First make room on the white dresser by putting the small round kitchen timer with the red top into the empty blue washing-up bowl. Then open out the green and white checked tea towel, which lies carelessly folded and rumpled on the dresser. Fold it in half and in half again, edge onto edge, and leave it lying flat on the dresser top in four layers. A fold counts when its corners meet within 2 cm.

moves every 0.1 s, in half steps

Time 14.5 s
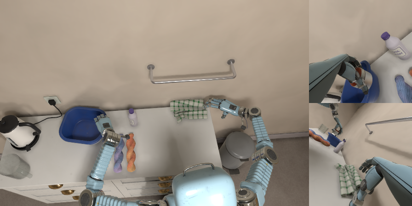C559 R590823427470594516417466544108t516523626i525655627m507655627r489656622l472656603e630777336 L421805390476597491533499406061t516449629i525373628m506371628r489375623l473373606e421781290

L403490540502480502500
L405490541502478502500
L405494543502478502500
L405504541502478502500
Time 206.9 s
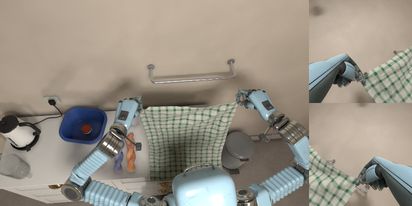C559 R587711379471590533469458585000t519583625i519594628m507569581r490565558l478562551e655746314 L479711371524590536481541411000t517421626i518406628m507429580r491435557l478438551e415741298

R497512532 L497510532
R498516538 L498516538
R497518540 L497520540502500500500
R497522540502500500500 L497522540504500501500
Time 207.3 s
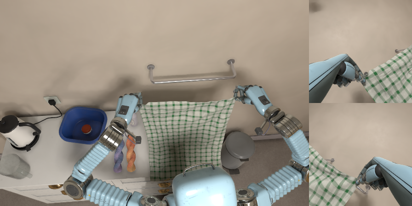C559 R587714387471590533468459585000t519583625i519594628m507569581r490565558l478562551e654747316 L479714379524590536480541411000t517421626i518406628m507429580r491435557l478438551e416744301

R497528542504500499500 L497528542504498501500
R497534542504502499500t499516493 L499534543504498501500
R497534542504502499500 L499534543503500503500
R497532540504500499500 L497532540503500503500
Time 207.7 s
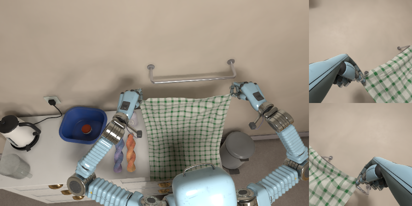C559 R586720395472589535468457585000t519583625i519594628m507569581r490565558l478562551e652753319 L479720388523589539481543412000t517421626i518406628m507429580r491435557l478438551e417749304

R497526532504500499500t499517492i503478491m500499496 L497526532504498501500
R498518520t499518492i503477491m500499496 L497518522504500501500
R500508508 L498508510
Ri503477491
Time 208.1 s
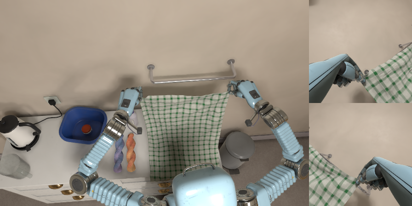C559 R586725402473589537468456584000t519583625i519594628m507570579r490565558l478562551e651756320 L478725394522589540480545413000t517421626i518406628m507429580r491435557l478438551e418752305

Rt499519491i503476490m500499496
hold
hold
Rm501499496
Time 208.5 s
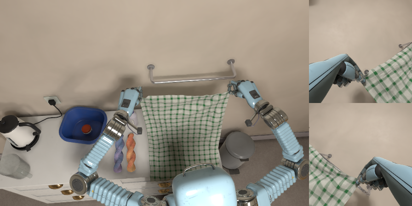C559 R586726402473589537468455584000t519583625i519594628m506569579r490565558l478562551e651756320 L478726394522589541480545413000t517421626i518406628m507429580r491435557l478438551e418753305

hold
hold
Rm501499496
hold
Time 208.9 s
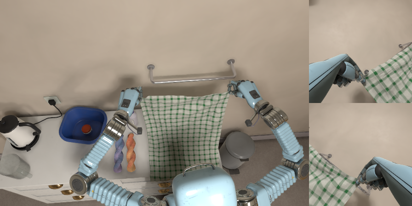C559 R586725402473589537468455584000t519583625i519593628m506569579r490565558l478562551e651756320 L478726394522589541480545413000t517421626i518406628m507429580r491435557l478438551e418753305

hold
hold
hold
hold
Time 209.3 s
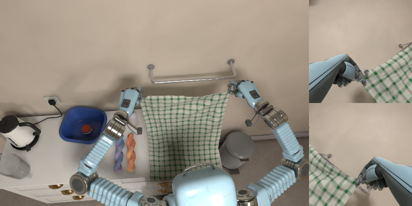C559 R586725402473589537468455584000t519583625i519593628m506569579r490565558l478562551e651756320 L478726394522589541480545413000t517421626i518406628m507429580r491435557l478438551e418753305

hold
hold
hold
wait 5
R499494504 L500494502
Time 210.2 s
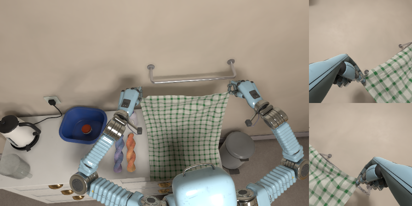C559 R586725402473589537468455584000t519583625i519593628m506569579r490565558l478562551e651756320 L478725394522589541480545413000t517421626i518406628m507429580r491435557l478438551e418752305

R499488506 L501486506
R500482508 L500482508
R500482510 L500482508
R500482508 L498484508
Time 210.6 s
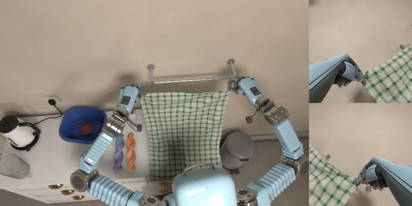C559 R586722404473589537468456584000t519583625i519593628m506569579r490565558l478562551e650754322 L478722396522589540480545413000t517421626i518406628m507429580r491435557l478438551e419750307

R499486506 L498486508
R499492504 L499490504
hold
hold
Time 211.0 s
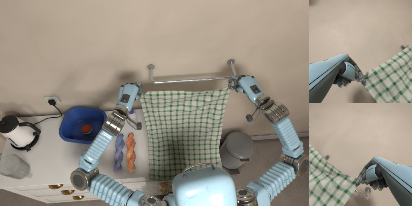C559 R586721405473589537468456584000t519583625i519593628m506569579r490565558l478562551e649752323 L478720397522589540480545413000t517421626i518406628m507429580r491435557l478438551e420749309

hold
hold
hold
hold
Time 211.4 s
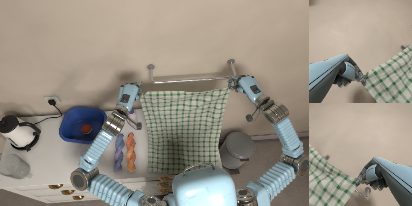C559 R586721405473589537468455584000t519583625i519593628m506569579r490565558l478562551e649752323 L478720397522589541480545413000t517421626i518406628m507429580r491435557l478438551e419749309

hold
hold
hold
hold
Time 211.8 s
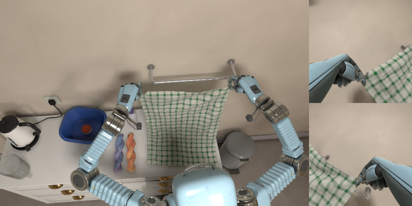C559 R586721405473589537468455584000t519583625i519593628m506569579r490565558l478562551e649752323 L478720397522589541480545413000t517421626i518406628m507429580r491435557l478438551e419749309

hold
hold
hold
hold
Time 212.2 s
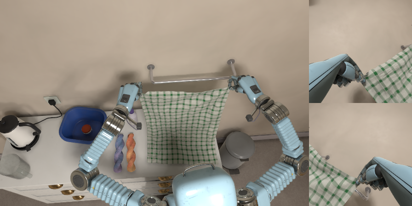C559 R586721405473589537468455584000t519583625i519593628m506569579r490565558l478562551e649752323 L478720397522589541480545413000t517421626i518406628m507429580r491435557l478438551e419749309

hold
hold
hold
hold
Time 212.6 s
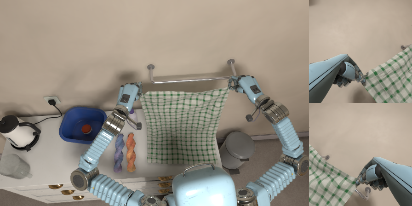C559 R586721405473589537468455584000t519583625i519593628m506569579r490565558l478562551e649752323 L478720397522589541480545413000t517421626i518406628m507429580r491435557l478438551e419749309

hold
hold
hold
hold
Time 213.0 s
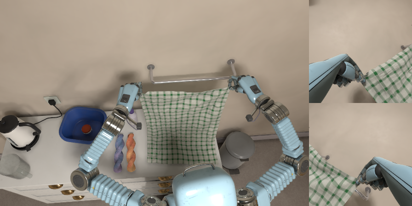C559 R586721405473589537468455584000t519583625i519593628m506569579r490565558l478562551e649752323 L478720397522589541480545413000t517421626i518406628m507429580r491435557l478438551e419749309

hold
hold
hold
hold
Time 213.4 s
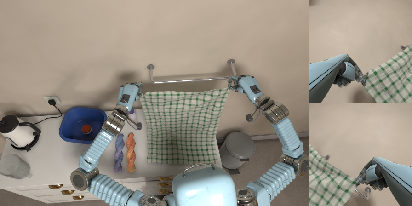C559 R586721405473589537468455584000t519583625i519593628m506569579r490565558l478562551e649752323 L478720397522589541480545413000t517421626i518406628m507429580r491435557l478438551e419749309

hold
hold
R500498500 L500500500
R498500508504502499500 L501506506502498500500
R497500514506502499500 L499514512506498501500
